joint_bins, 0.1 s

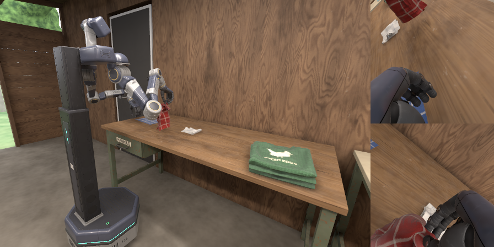R joints 72 51 -63 127 46 -99 27, 415 -268 1047, 0 0 -100, 100 1 0, 1, tips 15 41 122, 21 56 125, 5 57 124, -12 52 122, -27 55 109. L joints 56 49 -75 80 82 -84 -74, 457 193 874, 0 0 -100, 0 100 0, 52, tips 15 -14 124, 21 -80 125, 4 -81 125, -12 -81 121, -28 -83 109. Torso joints 625. Base. Camera -526 -1191 1243, 76 59 -26, 62 -78 2

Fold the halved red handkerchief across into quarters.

127 126 124 129 124 129 130 0 128 128 128 128 128 128 128 128 128 128 128 128 128 128 128 128 128 128 128 128 128 128 136 128 128 128 128 128 128 128 128 128 128 128 128 128 128 128 128 128 128 128
